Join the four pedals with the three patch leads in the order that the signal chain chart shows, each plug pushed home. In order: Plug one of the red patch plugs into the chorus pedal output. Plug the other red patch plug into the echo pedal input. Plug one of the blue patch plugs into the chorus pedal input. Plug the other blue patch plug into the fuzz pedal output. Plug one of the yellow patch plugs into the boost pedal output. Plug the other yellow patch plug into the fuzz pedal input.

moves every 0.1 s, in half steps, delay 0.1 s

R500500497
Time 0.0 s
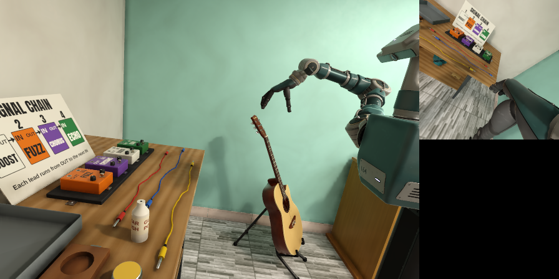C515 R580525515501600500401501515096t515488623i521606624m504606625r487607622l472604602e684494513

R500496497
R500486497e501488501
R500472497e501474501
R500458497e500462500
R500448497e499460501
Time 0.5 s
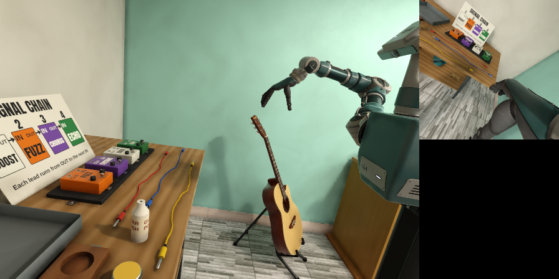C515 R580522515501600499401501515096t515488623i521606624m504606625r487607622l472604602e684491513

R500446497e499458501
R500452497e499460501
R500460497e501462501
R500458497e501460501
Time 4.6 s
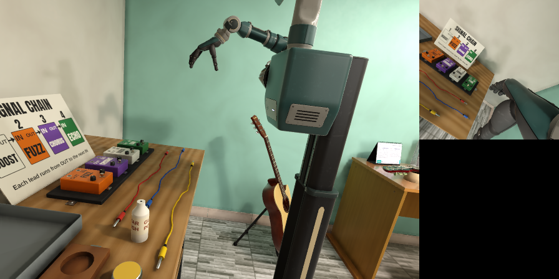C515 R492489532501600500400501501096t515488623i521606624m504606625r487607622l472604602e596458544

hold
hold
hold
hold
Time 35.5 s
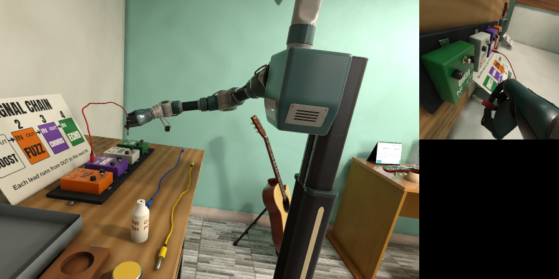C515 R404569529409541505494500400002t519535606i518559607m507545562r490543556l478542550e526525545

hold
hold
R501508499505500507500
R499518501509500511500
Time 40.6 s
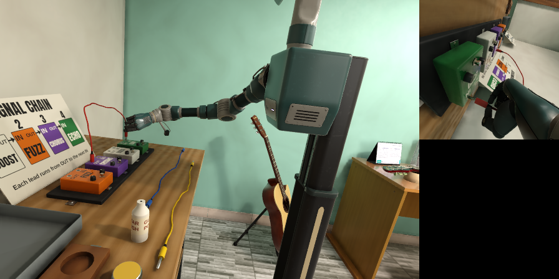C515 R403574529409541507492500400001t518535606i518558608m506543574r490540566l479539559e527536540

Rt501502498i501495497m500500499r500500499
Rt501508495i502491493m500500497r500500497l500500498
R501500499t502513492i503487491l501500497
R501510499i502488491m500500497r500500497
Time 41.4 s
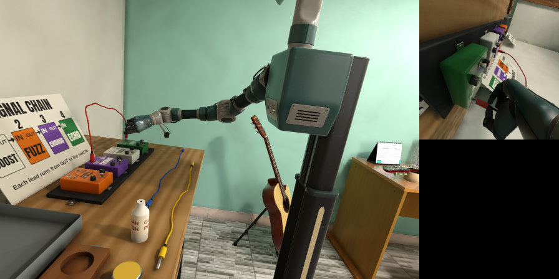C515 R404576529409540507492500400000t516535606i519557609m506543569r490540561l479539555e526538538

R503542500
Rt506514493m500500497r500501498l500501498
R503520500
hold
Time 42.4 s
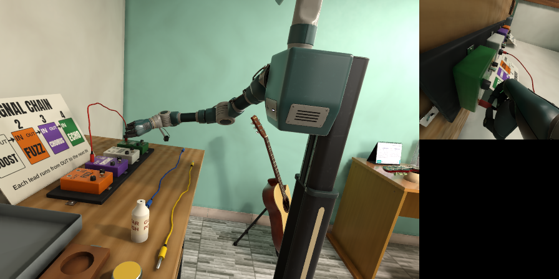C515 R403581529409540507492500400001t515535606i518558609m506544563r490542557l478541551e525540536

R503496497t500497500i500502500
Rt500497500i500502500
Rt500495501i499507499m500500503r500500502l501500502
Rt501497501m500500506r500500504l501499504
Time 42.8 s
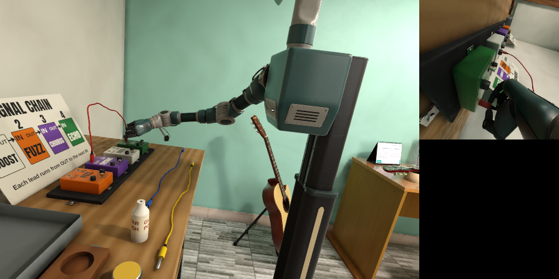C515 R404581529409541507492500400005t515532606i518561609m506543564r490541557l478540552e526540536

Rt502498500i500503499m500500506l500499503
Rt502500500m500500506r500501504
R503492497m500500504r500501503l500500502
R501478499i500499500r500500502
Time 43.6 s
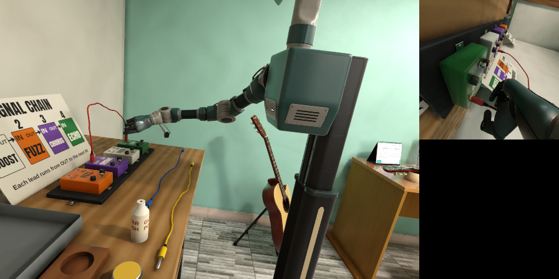C515 R404577529409541507492500400010t517529606i518565608m506544574r490541565l479539558e527537539

Rt500499501i500500501m500500501r500500501l500500501
Rt500501500i500498500m499500500
Rt500499501m500500501
Rt500504500i500495500
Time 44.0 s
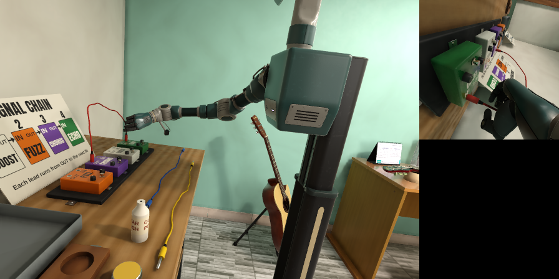C515 R403573529409541507492500400006t518531606i518562608m506544574r490540566l479539560e527536540

Rt500504500
Rt500504500i501495500
Rt500503500i501495500
Ri501495500
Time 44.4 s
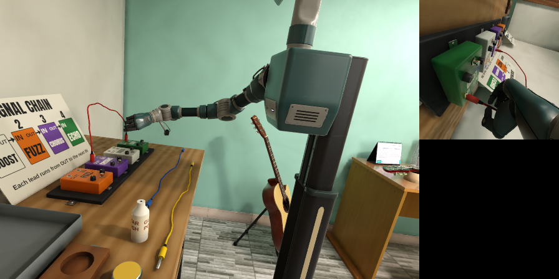C515 R403574529409541507492500400000t518535606i519557608m506543574r490540566l479539560e527536540

Rt500502500i500495500
Rt500502500i500495499
Rt500503500i501495499
Rt500504500i501495498
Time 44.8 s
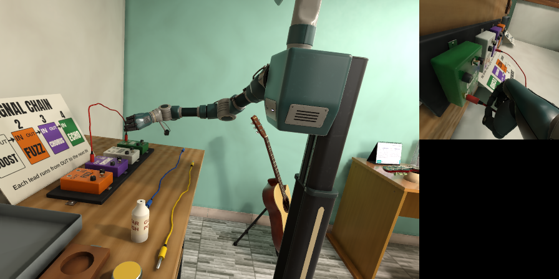C515 R403573529409541507492500400000t518537607i519553608m506543574r490540566l479539560e527536540

Rt500505499i500499499
Rt500504497i500496497
Rt501509494i502490493m500500497r500500497l500500498
Rt502514491i503485490l501500497
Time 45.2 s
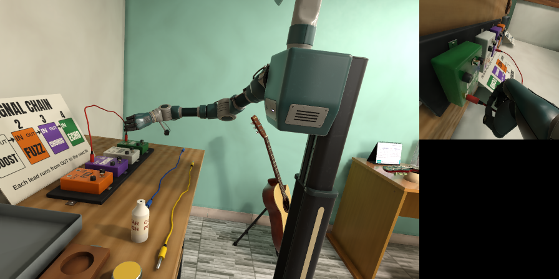C515 R403574529409541507492500400000t517538607i519553609m506544574r490540566l479539560e527536540

R501502499t502515491i503485490m500500497r500500497
R503516500m500500497r500500497l501501497
R503530500m500500497
R504540498m500500497r500500497l500500498
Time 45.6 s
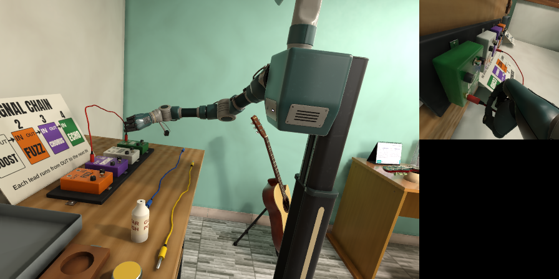C515 R403574529409540507492500400000t518538607i519552608m507544570r491540562l479540556e526536539

R506548500m500500497r500500497l500500498
R506554500m500500497l500500498
R507558498m500500497r499501497l500501498
R507558498m500500497l500501498
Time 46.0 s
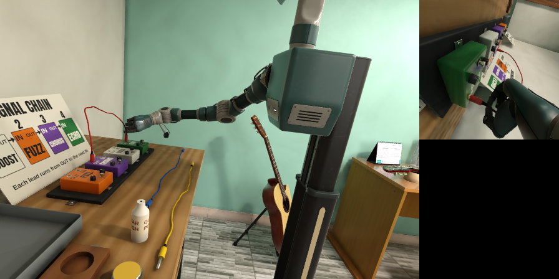C515 R403576529408538507492499400000t517539607i519552608m507544567r491540559l479540554e525538537

hold
Rm500501498r500501499l500501499
hold
R507546498t502513491i503486491m500501500
R507520498t501507495i501494495m500499503r500499502l500500501
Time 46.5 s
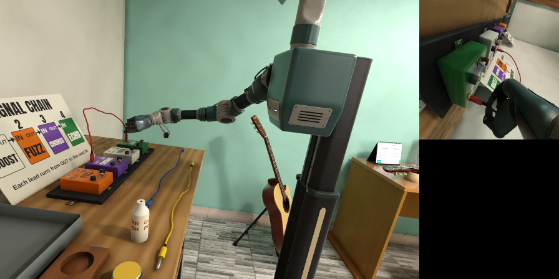C515 R403576529408538507491499400000t517539607i519552608m507545563r490542557l478541551e524539536

R506500497t501501498i500501498m500499507r500499506l500499503
R505498494t501492500i499510500l501498507
Rt500488501i498513500m500500504
Rt500490501i499512500m500500502r500500502
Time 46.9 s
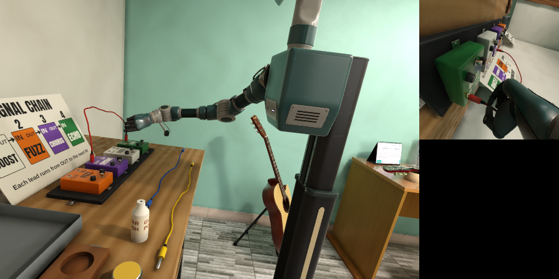C515 R403575529409541507492500400000t518538605i519556607m507544569r490540562l478540555e526537539

R505494494t500496500i500504500m499500505r500500502l500500502
Rr500500502
Rm500500503r500500502
R500500497i500499500r500500502
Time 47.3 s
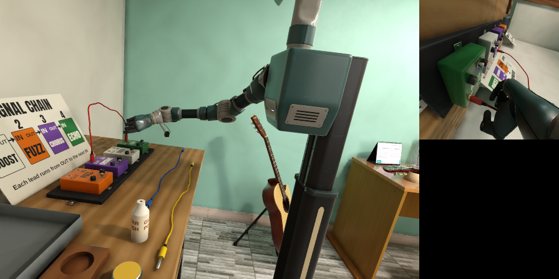C515 R404576529409541507492500400012t518528606i518566607m506543574r490541564l479539559e527538539

R500496497t500502500
R501482499t500503499i500497499m500500499r500499500
R503474500t500501500i500499500m499500500e499484510
R501482499t500502499i500498499m500500499r500500499
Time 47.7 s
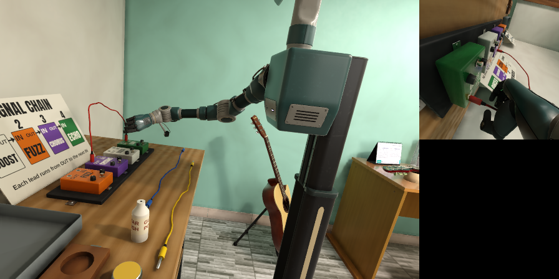C515 R403575529409541507492500400009t518530606i518565607m506543574r490540566l479539559e527537539

R501494499t500506498i501494498m500500497r500501498l500500498
Rt500499500i500500501m500500501r500500501l500499500
Rt500502500i500497500m500501500r499500500l500500499
Rt500500502i500498502m500500502r500500501l500500501
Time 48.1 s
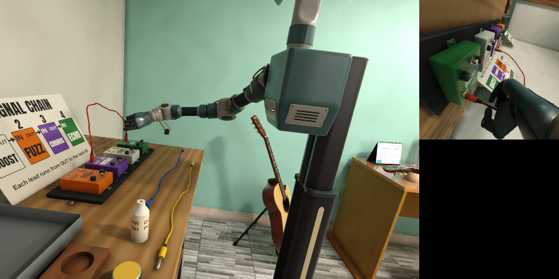C515 R403572529409541507492500400004t518533605i518561606m506543572r490540565l478539558e527535540

Rt500503501i500496501m500500501
Rt500503501i501496501
R503498497t500504500i501495500
Ri501494500
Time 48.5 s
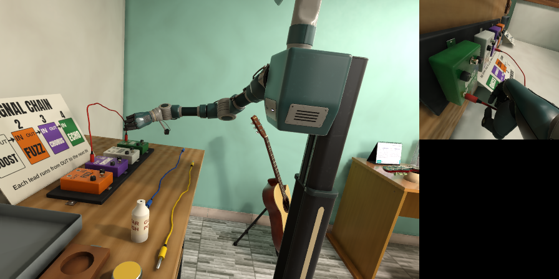C515 R403572529409541507492500400002t518534606i518559608m506543574r490540566l478539559e527535540

Ri500495500
Rt500502500i500495499
R501504499t500502500i501494498
R503522500t500504500
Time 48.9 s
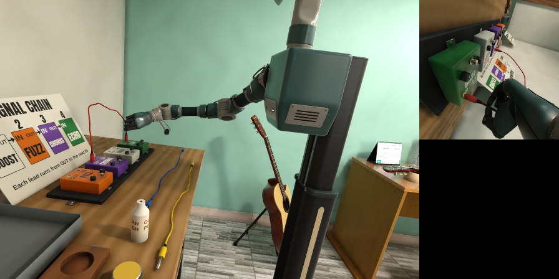C515 R403572529409541507492500400000t518537607i519553609m506543574r490540566l478539559e527535540

R504536498t500505500i500499499
R506546500t501505497i501494496m500500499
R507550498t503510493i502489493m500500497r500500497l501500498
R507554498t504515490i503484490
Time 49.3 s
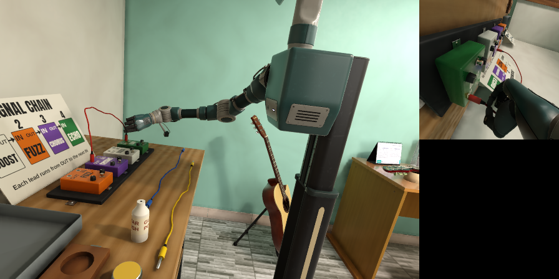C515 R403575529408539507492499400000t515538608i519553609m506543574r490540566l478539559e526538538

R508558497i503485490m500500497r500500497l501501497
Rm500500497r500500497
Rm500500497r500500497l501500498
Rm500500497r500500497l500500498
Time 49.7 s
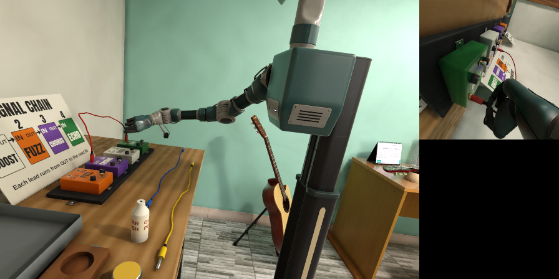C515 R403576529408538507491499400000t516538607i519552608m506544571r490540562l479540557e524539536

Rm500500497r500500497l500500498
Rm500500497l500500498
Rr500500498
R508532494t503511493i502490493m500500499r500501500
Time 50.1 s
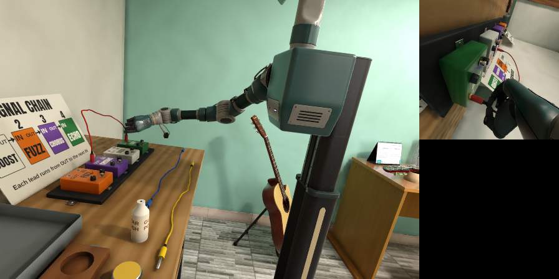C515 R403576530408539507491498400000t516538607i519552608m506544566r490540559l479540554e524539536

R508506494t503507496i501495497m500501503r500500503l500500503
R508500494t502497499i499507500m500500505r500500504l500499503
R507504493t502490501i498513500m500500504r499500507e507494507
R507508493t502488501i498514500m500498504r499501504l500500502
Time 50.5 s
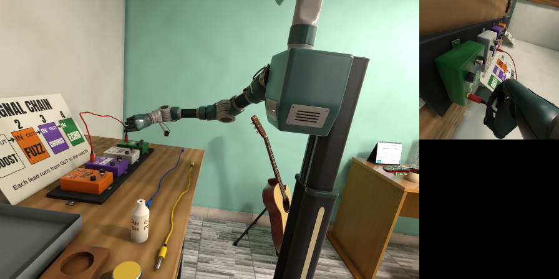C515 R403575530409541507492499400000t516538606i519554608m506544568r491540561l479539555e526537538

Rt501493501m500499504r500501503l500500502
Rt500499499i500502500m500500504r500500501
Ri500499500l500500502
Ri500498500
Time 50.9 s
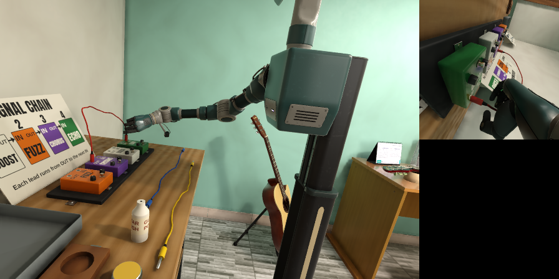C515 R404576529409541507492500400012t518528607i517567608m506543573r490541565l478539558e527537539

Rt500502500
R501488499t500501500l501500501
R501474499t500505498i501496498m500500498r500500498l501500499
R501476499t500502500i501496500m500501500r500500501l501500500
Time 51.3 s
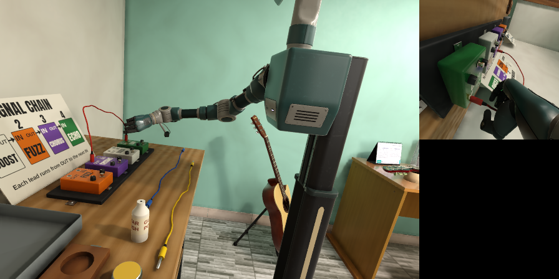C515 R404575529409541507492500400009t518530606i517565608m506543574r490540566l478539559e527537539

R501488499t500503501i501496501r500500501
Ri500496501m500500501l500500501
Rt500502500i500495500
Rt500502500i500495500
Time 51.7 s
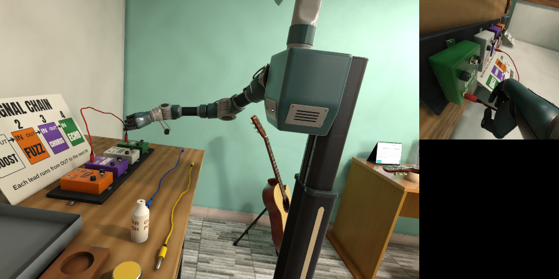C515 R403572529409541507492500400005t518533606i518561608m506544574r490540566l479539559e527535540

R503498497t500503500i501495500
Ri501495500
Rt500503500i501495500
Rt500503500
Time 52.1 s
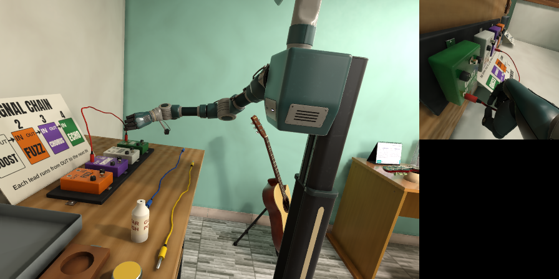C515 R403572529409541507492500400000t518536607i519554608m507543574r490540566l479539560e527535540

R503500497t500503500i501495499
R503514497t500504499
R504532498t500505499i500496498
R506544500t500503498i500497498
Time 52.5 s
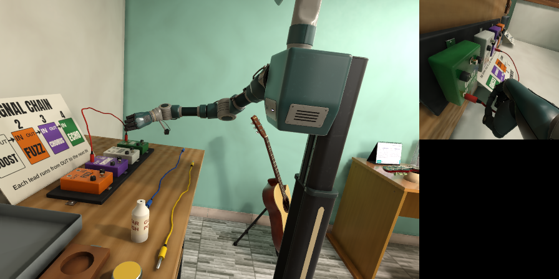C515 R403572529409540507492500400000t518538607i520551609m507543574r490540566l479539560e527536540

R507550498t502509495i501492495m500500498r500500498l500500498
R508552497t503514490i503488491m500500497r500500497l501500497
R510554495t502517489i503486490m500500497r500500497
R510556495m500500497r500500497l501501497
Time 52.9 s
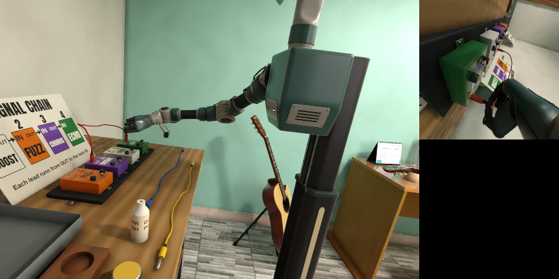C515 R403576530408539508491499400000t517537608i519551608m507543572r490540564l479539558e525539537

Rm500500497r500500497
Rm500500497r500500497l500500498
Rm500500497r500500497l500500498
Rm500500497l500500498
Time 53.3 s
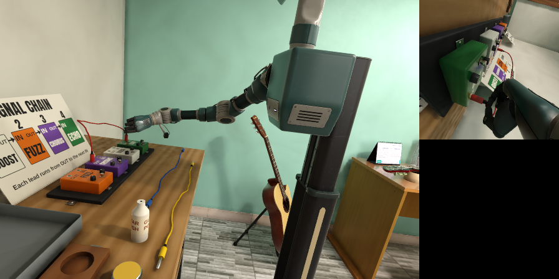C515 R403576530408538507491499400000t517538608i519550608m507544569r490540561l479540555e524539536

Rm500500497r500501497l500501498
Rm500500497l500501498
hold
Rm500501498r500501499l500501499
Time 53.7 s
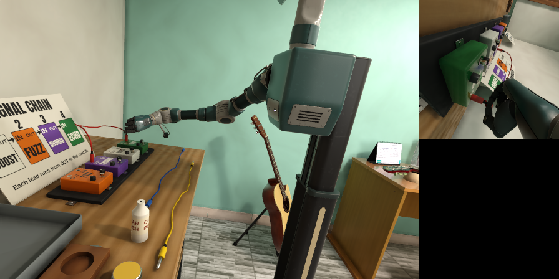C515 R403576530408539507491498400000t517538608i519550607m507544565r490541558l478541552e524539536

hold
Rr499501499
Rr499501499
R510544495t503515490i503488492
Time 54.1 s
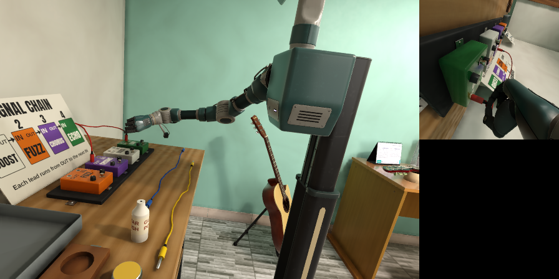C515 R403576530408539508491498400000t517538608i519550607m507545563r490542557l478542551e524539536

R506518497t502508493i501496496m500499503r500500502l501499502
R503500497t501503496i500502499m499499507r500498506l500499503e505488513
R503496497t500494498i498511501m499500510r500498508l500499505
Rt500488500i498515501m500500507r500499507l500499504
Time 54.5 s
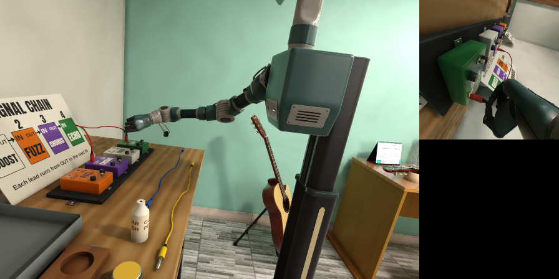C515 R402575530409541507492499400000t517539607i519552606m507543566r490541559l478541553e525537538

R507502493t500489502i498516501m500500505
Rt500495500i498512501m500500502l500500502
Ri500502501
Ri500497500l501500502
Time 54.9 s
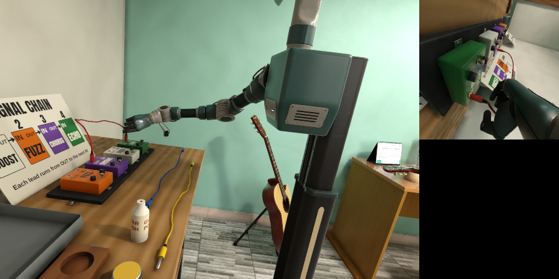C515 R403575530409541507492500400013t517528607i517569607m506543574r490540566l478540557e526537539

Ri501495500
hold
Rl500499501
hold
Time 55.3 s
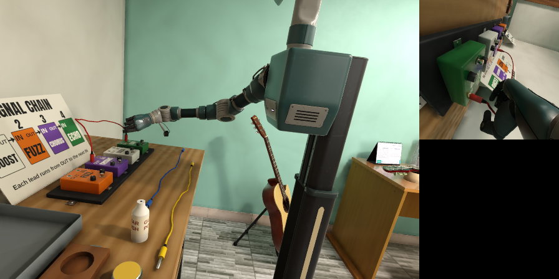C515 R403575530409541507492500400011t517528606i518566608m506544574r490540566l479540559e526537539

hold
hold
hold
hold
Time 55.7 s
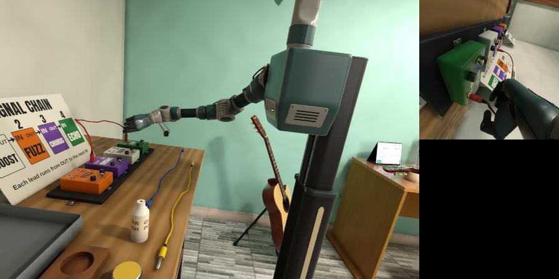C515 R403575530409541507492500400011t517528606i518565608m506544574r490540566l478539560e526537539

hold
Rt500501500
R504496498t500503500i500497499m500500499l501500499
R506496497t500501500i500498500m500500499l501500500
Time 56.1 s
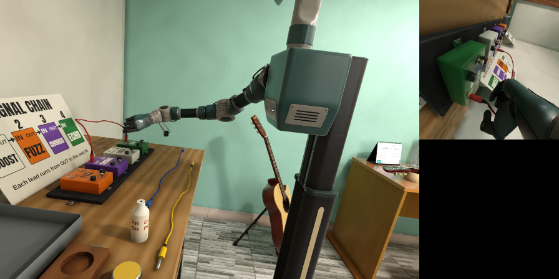C515 R403575530409541507492500400011t517529606i518565608m506544574r490540566l478539560e526537539

R511494497t500502499i500497499
R528494496t501506498i501494498m500500497r500500497l500500498
R547490497t501500500i500499500m500500501r501500500l500501500
R568480497504496496500t500499501i500502501r500500501l500500501
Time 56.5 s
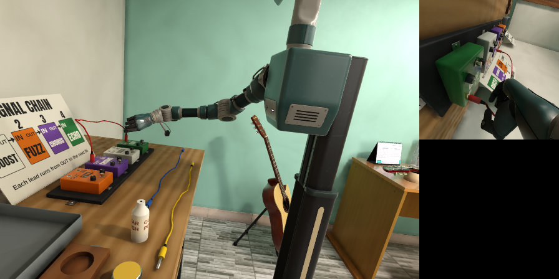C515 R405574529409541507492500400005t517532605i518561607m506543573r490540565l479539559e529536540

R579466494508492491500l500500501
R579448491515484484500e549424553
R573440491522476476500e530408547
R566442496527472471500
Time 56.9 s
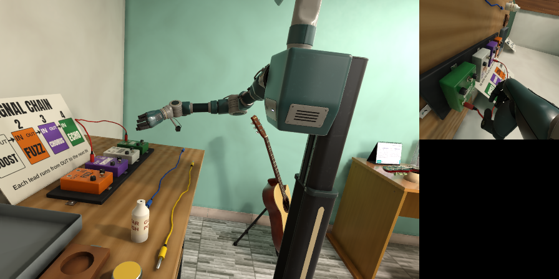C515 R420568528411546504498506400007t518531606i518563608m506543574r490540566l479539560e541527550

R565454500528468466500
R563472509530468465500
R563490514531466463500
R559502516532466462500
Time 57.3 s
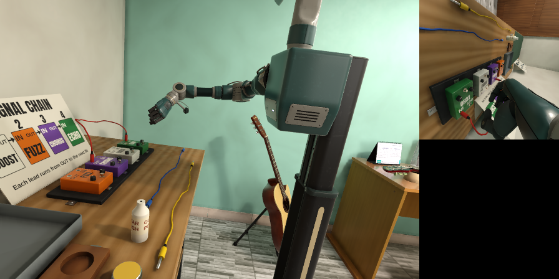C515 R435560528423564498523524406007t518531606i518563608m506543574r490540566l478539560e543512556

R557508518532466462500
R556514516532466462500
R556516516532466462500
R554518518534466460500
